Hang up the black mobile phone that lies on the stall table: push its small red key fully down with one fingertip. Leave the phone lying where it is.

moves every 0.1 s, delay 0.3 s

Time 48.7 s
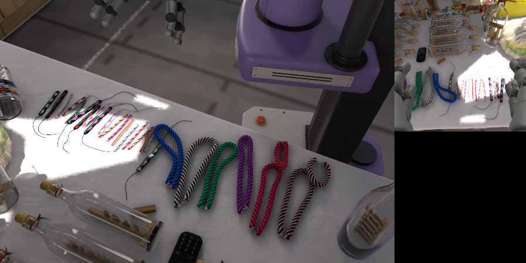C553 R475604386469556424410508543126t518426647i518574647m482574647r482426647e546505447

hold
Rt500508503i500496502m500496502r500504502
Rt500537510i500481507m500481507r500519507
Rt500569507i500458510m500458510r500542510
Rt500590489i500447507m500447507r500553507
Rt500576476i500452502m500452502r500548502
Rt500544479i500471499m500471499r500529499
Ri500490499m500492500r500508500
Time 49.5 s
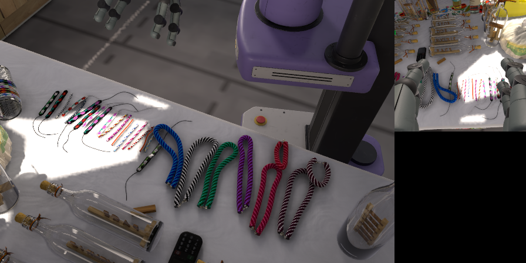C553 R475604386469556424410508543078t518462657i518556653m482556653r482444653e546505447

Rt499516488i500481498m500498499r500502499
Rt495504496i500471489m500495491r500505491
Rt487490500i500474474m500489473r500511473
Rt486483501i500482457m500499459r500501459
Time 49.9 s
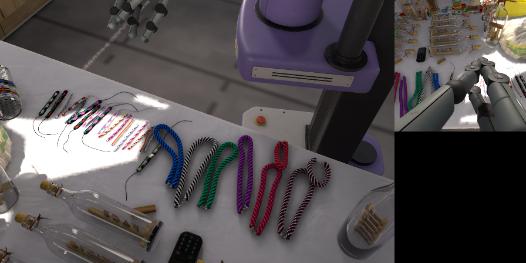C553 R475604386469556424410508543000t518523644i518532658m482513656r482487656e546505447

Rt488481501i500488457m500503464r500497464
Rt496490500i500498472m500505476r500495476
Rt496492500i500504493m500502492r500498492
Rt498496500i500502497m500503497r500497497
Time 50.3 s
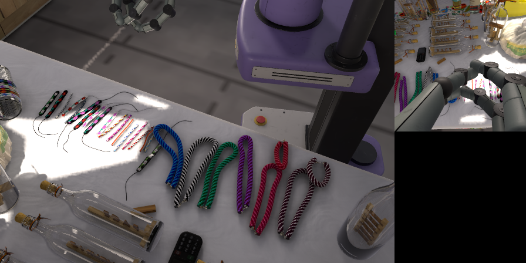C553 R475604386469556424410508543000t506513644i518515639m482506634r482494634e546505447

Ri500500498m500502497r500498497
R500499496501500499500i500499497
R501498490503500498500t500499502
R504497483506500496500t500500501
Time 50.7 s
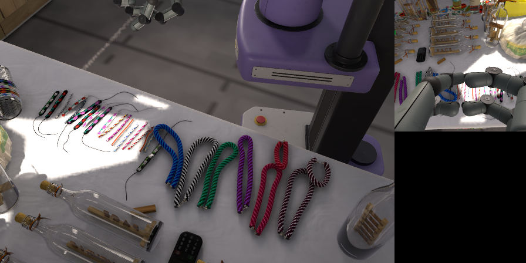C553 R475604386469556424410508543000t500499646i518513612m482510611r482490611e546505447

R506498477508501494500t500502501i500499499
R510500472509502493500t500502500
R514503468511504493500
R516505465511505495500
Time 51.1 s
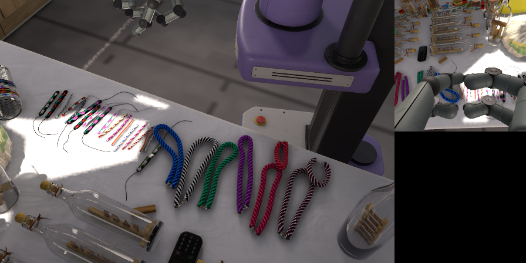C553 R476604382471561427410509543000t500498647i518512609m482511608r482489608e548505446

R516508464509505498500
R516511467506505499500
R515511470503504500500
R514511472502504500500
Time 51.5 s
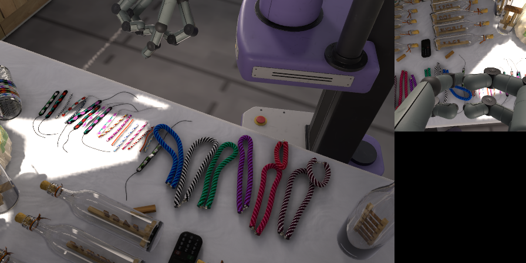C553 R482606368473575439413509549000t500500647i518511608m482511608r482489608e549505444

R513511475501503500500
R513511478500502501500
R512511480500503501500e501504478
R512513478500503501500e504505474
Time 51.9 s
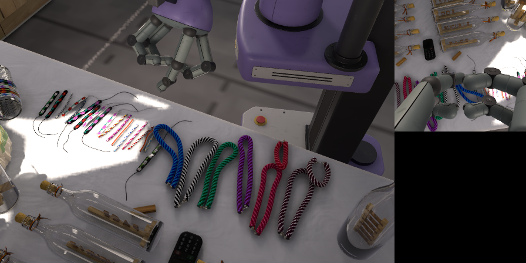C553 R488611355470578446417506555000t500500647i518511608m482511608r482489608e545506438

R518519470500503501500e501508466
R521526466499504501500e498511460
R521530467499505501500
R520532470499506502500
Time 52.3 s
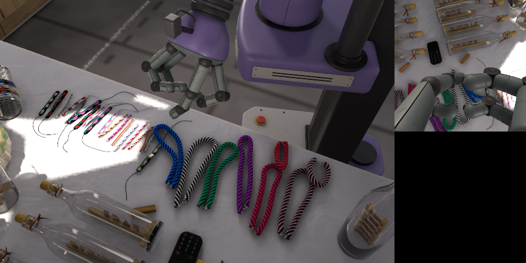C553 R494616345467578447419505558000t500500647i518511608m482511608r482489608e544508428

R517534473499507503500
R515533475500507503500
R512529479500506502500
R509524484500505502500
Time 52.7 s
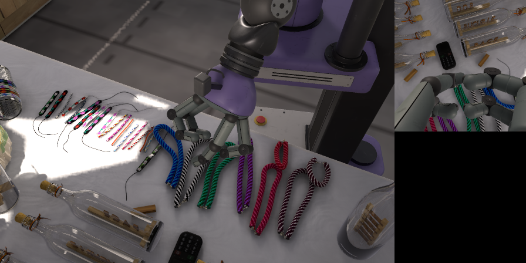C553 R503629331461577449423504564000t500500647i518511608m482511608r482489608e544514409

R505517489500504502500
R504512492
R502505496
R501501499500500500500
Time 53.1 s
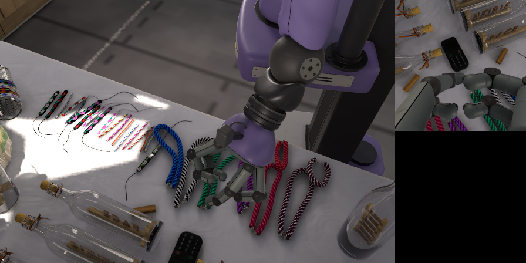C553 R508643322454575453430501571000t500500647i518511608m482511608r482489608e546524393

hold
hold
R495504497
R490508493
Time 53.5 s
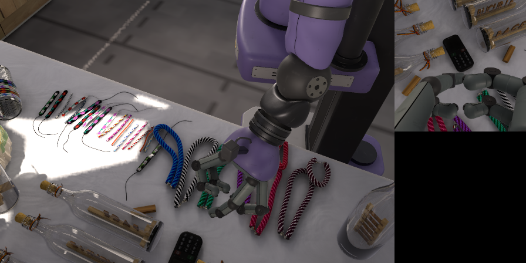C553 R509646320452575454431500573000t500500647i518511608m482511608r482489608e547527389

R485514490
R483517489
R485516490
R490511493
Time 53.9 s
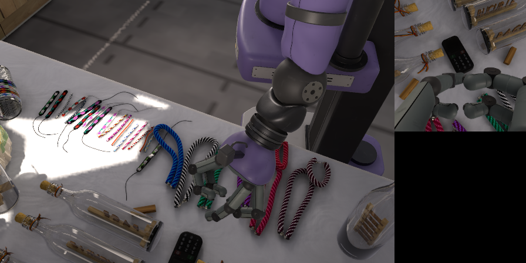C553 R507648318452575454431500572000t500500647i518511608m482511608r482489608e546528387

R496505497
R499501499
hold
hold
